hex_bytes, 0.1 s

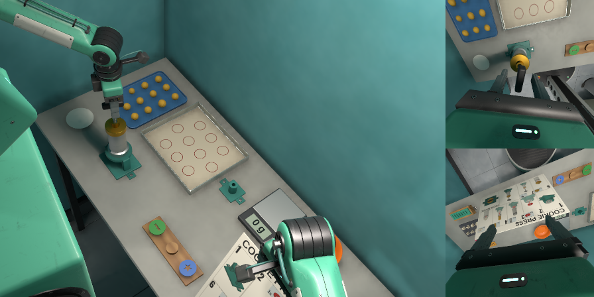R 190 884 333, 0 100 0, -49 0 87, 110. L -198 1018 877, 0 100 0, 30 0 -95, 53. Base. Camera 1281, 8 80 59, 100 -9 0

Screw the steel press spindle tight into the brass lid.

80080080080080080000082B8156FA800800800466800800800
